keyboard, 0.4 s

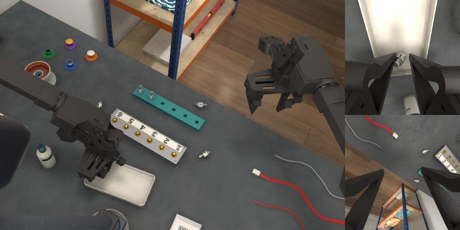R 274 668 467, -5 100 -1, -98 -6 -19, 66. L -116 858 372, -4 99 -11, -42 -12 -90, 24. Camera 882, 6 84 55, 100 -8 0

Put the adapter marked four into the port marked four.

L> a2 w1 j1 z6
